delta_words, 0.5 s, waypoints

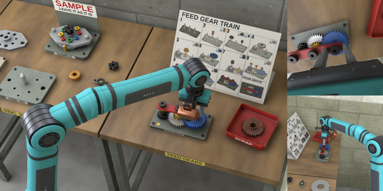R 79 1471 1130, 0 100 0, 93 0 -36, 44. Camera 1565, -6 77 64, 100 8 0

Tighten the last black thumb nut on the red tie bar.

R up 27 tipaway 0
